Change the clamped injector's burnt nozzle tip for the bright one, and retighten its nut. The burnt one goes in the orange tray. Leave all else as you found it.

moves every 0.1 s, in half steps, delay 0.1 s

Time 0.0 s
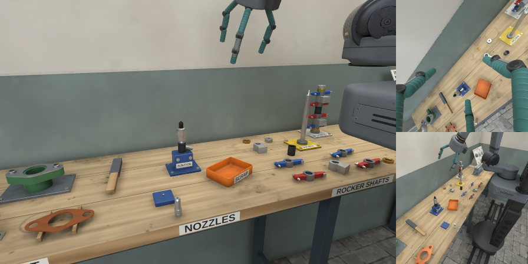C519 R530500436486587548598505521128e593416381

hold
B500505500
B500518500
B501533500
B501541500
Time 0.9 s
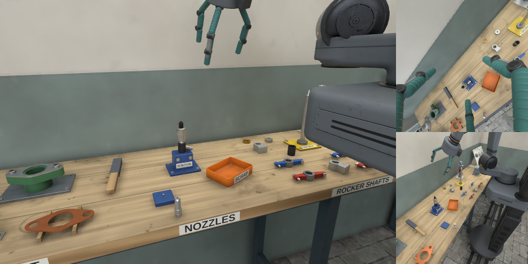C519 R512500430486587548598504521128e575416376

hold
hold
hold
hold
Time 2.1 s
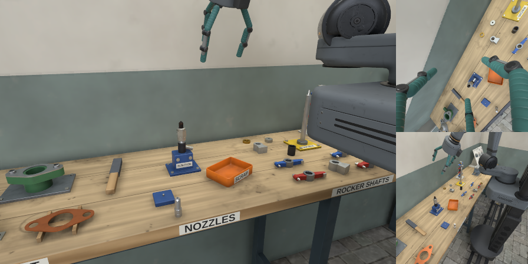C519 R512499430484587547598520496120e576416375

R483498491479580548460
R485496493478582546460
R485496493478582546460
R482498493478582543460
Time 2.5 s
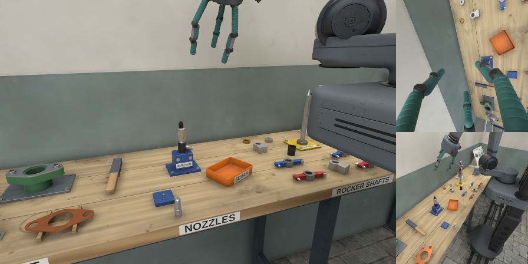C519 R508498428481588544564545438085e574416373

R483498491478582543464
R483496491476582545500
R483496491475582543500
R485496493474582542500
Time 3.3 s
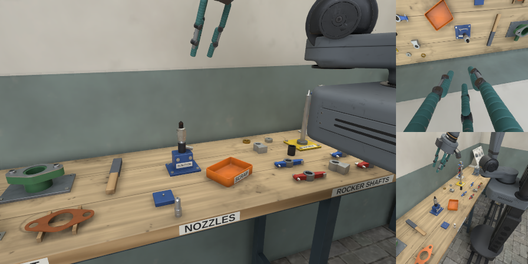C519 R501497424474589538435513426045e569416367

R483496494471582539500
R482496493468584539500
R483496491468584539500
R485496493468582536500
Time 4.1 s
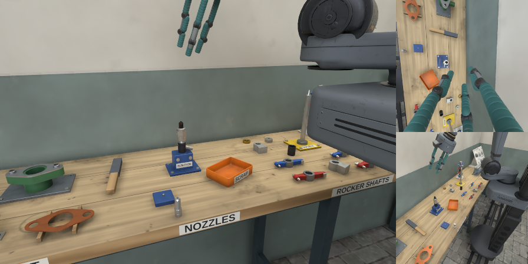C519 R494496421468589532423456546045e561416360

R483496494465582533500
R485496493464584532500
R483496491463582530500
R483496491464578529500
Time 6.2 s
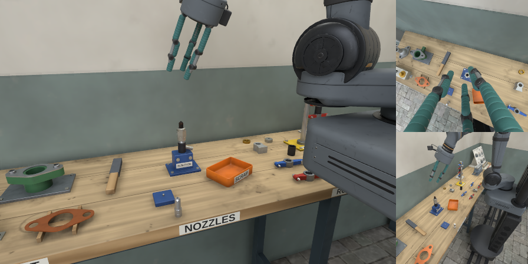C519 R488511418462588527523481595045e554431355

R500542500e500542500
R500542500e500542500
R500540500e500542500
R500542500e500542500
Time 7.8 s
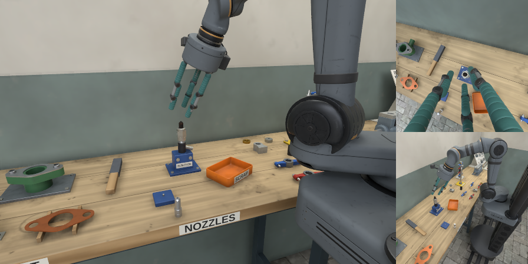C519 R488537418462588527523481595045e554459355

R498508504495500491500
R494512508488502484500
R491516508484502477500
R494516506482500473500
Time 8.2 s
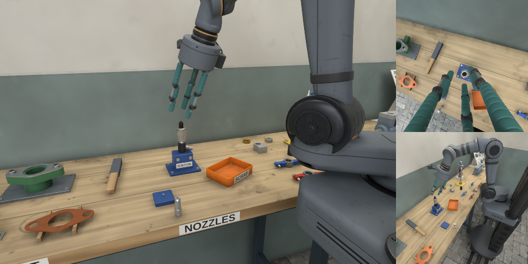C519 R487539419470593522523485596045e550460359

R497516506481500471500
R497516506479502473500
R496518504481502474500
R497520503484500477495
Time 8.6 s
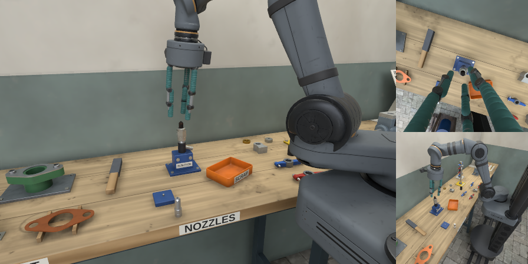C519 R486542421491599507522495598045e537464373

R499524501489500486500
R500534500494500494500
R501546499
R500556500
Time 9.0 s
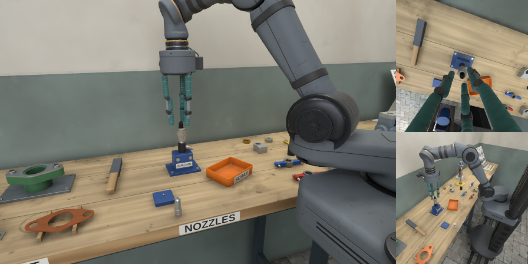C519 R486549421500600500521500598040e529470381

R500554500
R500542500
R500522500
hold
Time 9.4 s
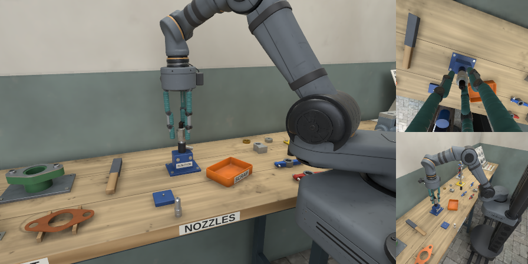C519 R486559421500600500521500598040e528471382

hold
R500500500500500500479
hold
hold
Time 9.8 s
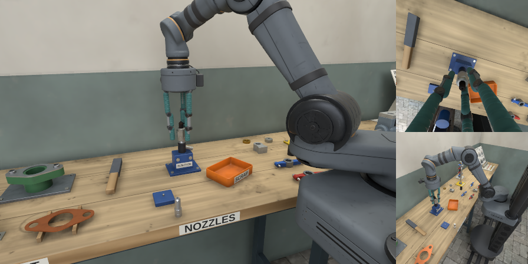C519 R486559421500600500521500598036e527471382

hold
hold
hold
hold
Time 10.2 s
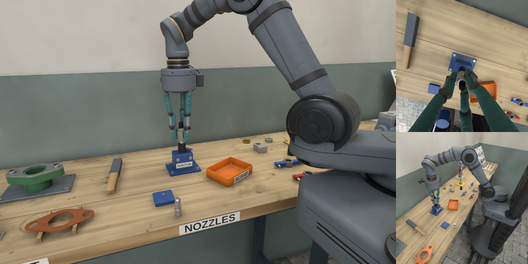C519 R486559421500600500521500598027e527471382

hold
R500500500500484500490
R500500500500464500500
R497498500500434500500
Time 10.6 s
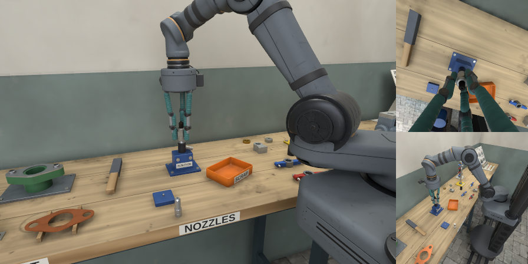C519 R486559421500600500513500599026e528471382

R497498500500406500500
R499498499499392501500
R500498500499390501500
R500498500499392501500
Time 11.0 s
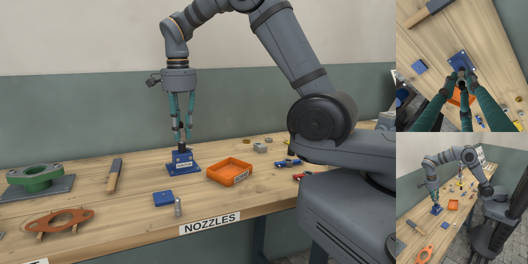C519 R486559421501600500446500584026e528471383

R499498499499392501500
R499498499499394501500
R499498499499392501500
R500498500499392501500
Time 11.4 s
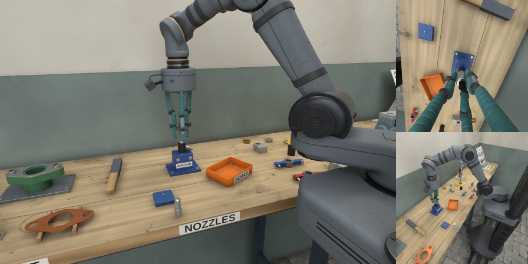C519 R486559421500600501402500519026e530470385

R500498500497392500500
R500498500497392500500
R499498499499392501500
R499498499499394501500
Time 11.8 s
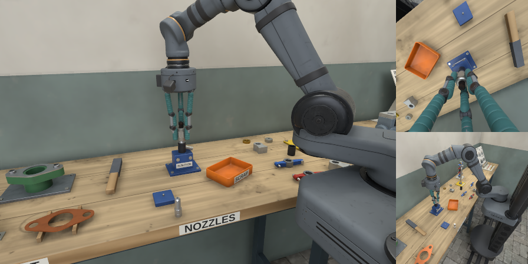C519 R486559421500600500419500441026e532470387

R499498499497392500500
R500498500499392501500
R500498500499392501500
R500498500500392500500
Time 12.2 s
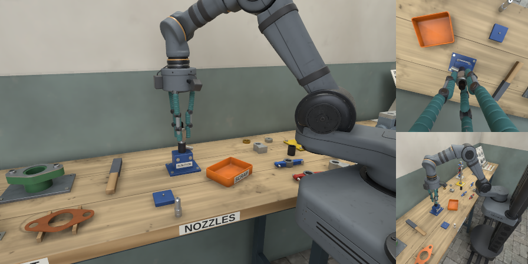C519 R486559421500600500488500401026e534470389

R500498500500392500500
R500498500500392500500
R500498500500392500500
R500498500500392500500
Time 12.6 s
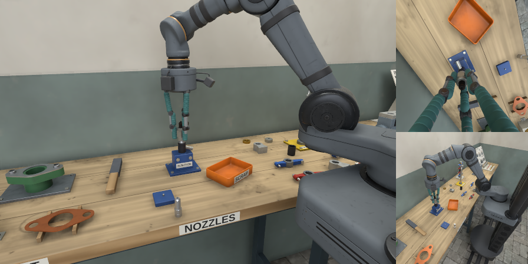C519 R486559421500600500564500424026e535471391

R500498500500392500500
R500498500499392499500
R500498500499400499500
R500500500500438500500
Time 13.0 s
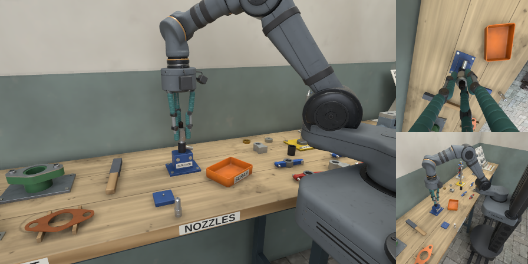C519 R486559421500600500600500494026e536471393

hold
hold
R500500500500500500500
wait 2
R500500500499500501510
hold
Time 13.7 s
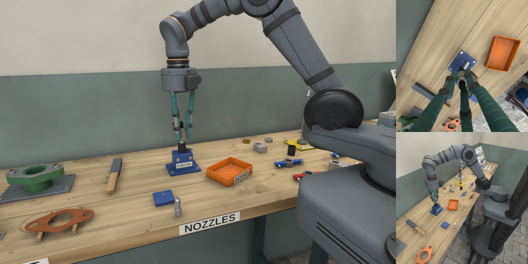C519 R486559421500600500599500512026e536472393

R501500499500500500500
hold
R500500500500508500500
R499500501500544500500
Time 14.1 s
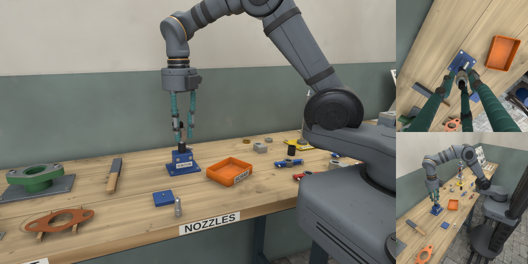C519 R486559421500600500599500512036e536472393

R500500500500584500500
R499500499500602500500
R500498500501606499500
R500498500501606499500
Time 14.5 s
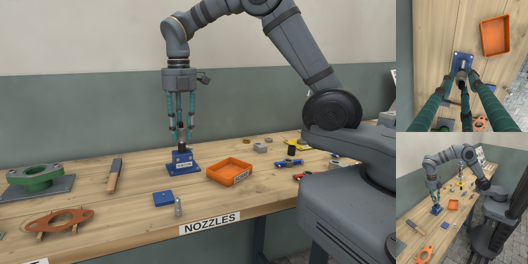C519 R486559421500600500592500461036e536471392

R500500500500606500500e492496489
R500500500500606500500
R500500500500606500500
R500500500500606500500
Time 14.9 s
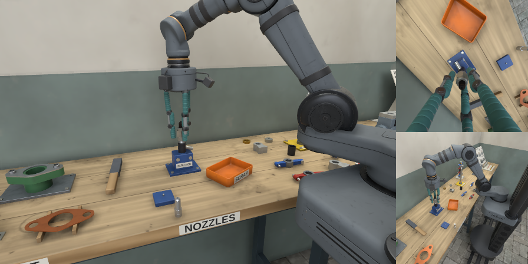C519 R486559421500600500535500406036e534470390

R500500500500606500500
R500500500501608499500
R500500500501606499500
R500500500500606500500
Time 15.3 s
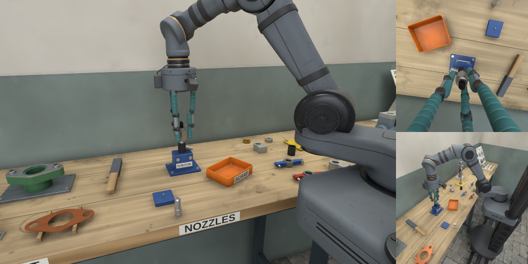C519 R486559421500600500456500410036e533470389

R500500500500606500500
R500500500500606500500
R499500499500606500500
R500500500501606499500
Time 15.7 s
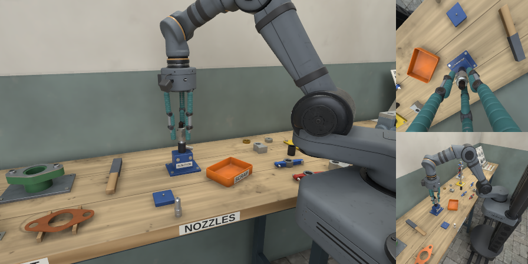C519 R486559421500600500405500469036e532470387

R500500500501606499500
R500500500500606500500
R500500500500604500500
R499500501501606499500
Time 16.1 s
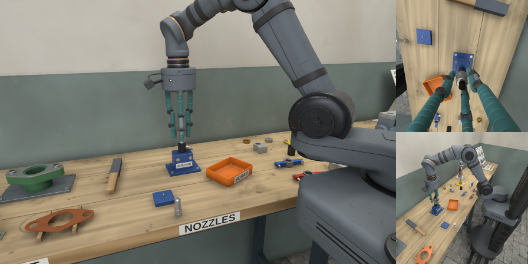C519 R486559421500600499412500547036e530470385

R497500500501606499500
R500500500501606499500
R501500501501606499500
R500500500500606500500
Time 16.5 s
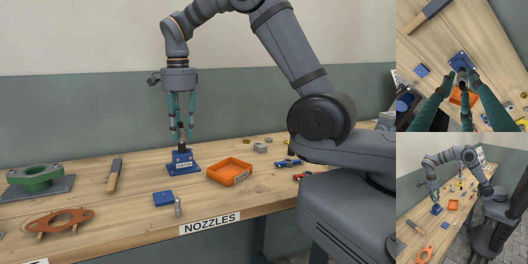C519 R486559421500600500473500596036e529471383

R499500499500598500483
R499500501501558499500
R499500501501506499500
R500500500500452500500
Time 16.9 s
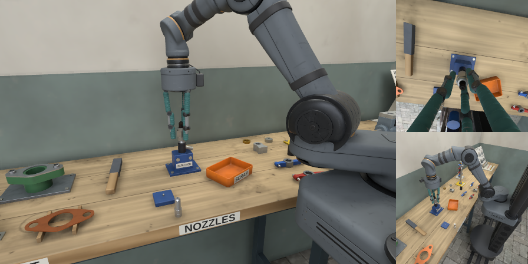C519 R486559421500600500537500593029e527471382

R499500501500414500500
R497500500500396503500
R497500500500392503500
R497500500499392501500
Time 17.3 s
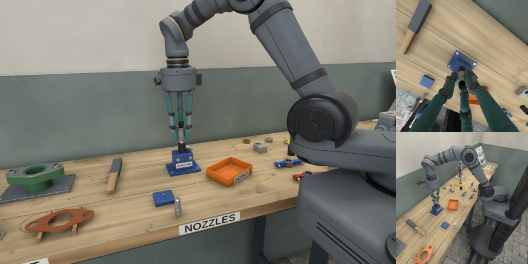C519 R486559421500600500485500599026e529471383

R497500500500392500490
R497500500499394501500
R497500500499394501500
R497500500499392501500
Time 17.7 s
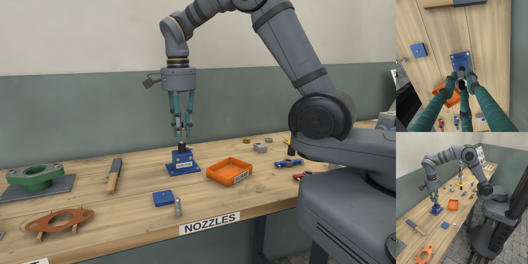C519 R486559421501600500419500558026e530470385

R497500500499392501500e504500504
R497500500499394501500
R497500500499394501500
R497500500499392501500
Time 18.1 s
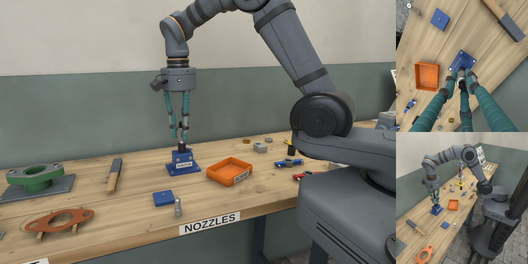C519 R486559421500600500402501482026e531470386

R497500500499394501500
R499500501499394501500
R499500501499394501500
R499500501497394500500
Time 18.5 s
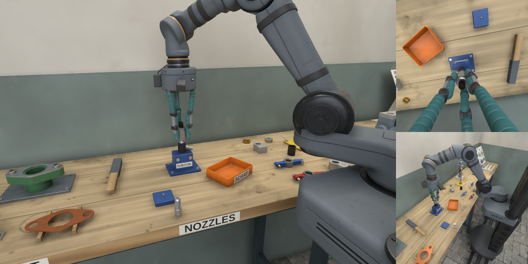C519 R486559421500600501445500417026e533470388

R497500500499394499500
R497500500500392500500
R499500501500392500500
R499500501500394500500
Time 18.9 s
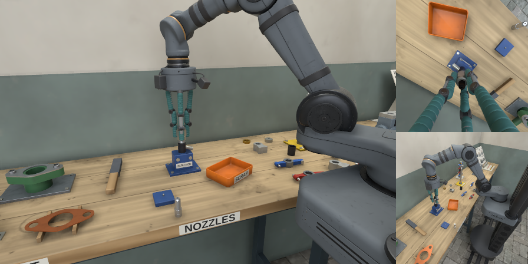C519 R486559421500600500522500402026e534471390

R499500501500394500500
R499500501500394500500
R499500501499394501500
R499500501499394501500
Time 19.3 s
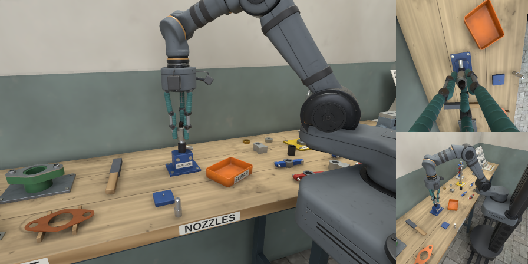C519 R486559421500600500585500447026e535471392

R497500500500400500510
R497500500500438500500
R497500500499478501500
R500500500
